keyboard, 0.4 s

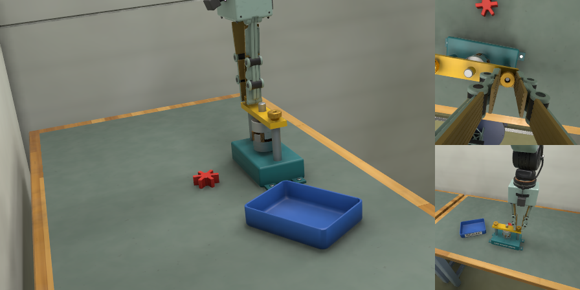R 38 350 1253, 0 100 0, -34 0 94, 27. Camera 510, -3 35 94, 100 10 0

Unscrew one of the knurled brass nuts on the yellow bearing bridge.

> r2 q35 x9
